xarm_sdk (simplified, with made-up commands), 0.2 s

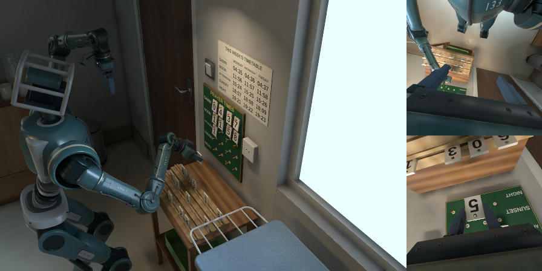R 607 -134 883, 71 -2 -71, 3 100 0, 39. L 285 46 1265, 0 0 -100, 0 100 0, 110. Camera -59 -1370 1930, 41 73 -55, 86 -50 -2
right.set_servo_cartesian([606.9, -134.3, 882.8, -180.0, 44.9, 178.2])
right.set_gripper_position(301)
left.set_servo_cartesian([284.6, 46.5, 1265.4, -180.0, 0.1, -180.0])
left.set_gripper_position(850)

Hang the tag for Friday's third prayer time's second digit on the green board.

right.set_servo_cartesian([647.3, -127.7, 917.7, -180.1, 45.2, 178.1])
right.set_gripper_position(231)
left.set_servo_cartesian([284.6, 46.5, 1265.4, -179.9, 0.0, -180.0])
